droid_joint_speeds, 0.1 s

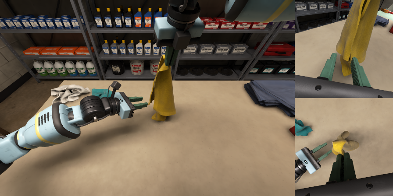R joints 143 23 -95 91 -76 87 58, 530 -72 1154, 26 5 -96, 17 -98 0, 3. L joints 74 41 -63 114 -129 31 11, 533 22 954, 49 -79 -37, -85 -53 0, 32. Torso joints 427. Base. Head 0 46. Camera 184 0 1337, 70 0 -72, 0 -100 0

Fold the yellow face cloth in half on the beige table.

[0.00, 0.00, 0.00, 0.00, 0.00, 0.00, 0.00, 1.00, 0.02, -0.08, -0.02, -0.11, 0.01, -0.01, -0.04, 0.71, 0.000, 0.000, 0.000, 0.00, 0.00, 0.00]
